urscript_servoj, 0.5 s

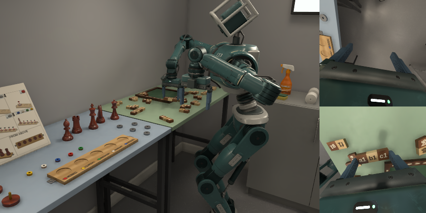R joints 108 42 -120 122 -87 68 7, 372 -158 869, 0 1 -100, 93 -37 0, 88. L joints 117 102 -91 125 -80 113 -95, 266 439 1013, 0 1 -100, -86 50 0, 110. Torso joints 346. Base. Camera 353 1590 1373, 5 -95 -31, -100 -6 2
servoj([1.8932, 0.7324, -2.0985, 2.1237, -1.5193, 1.1823, 0.1285]) # right
rq_move(50) # right
servoj([2.0339, 1.7849, -1.5968, 2.1864, -1.4006, 1.9767, -1.6611]) # left
rq_move(0) # left
set_torso([0.346])
set_base([0.000, 0.000, 0.0000])

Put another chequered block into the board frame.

servoj([1.9423, 0.9863, -2.1651, 2.1363, -1.5386, 1.2213, 0.8105]) # right
rq_move(76) # right
set_base([0.000, 0.000, 0.0001])
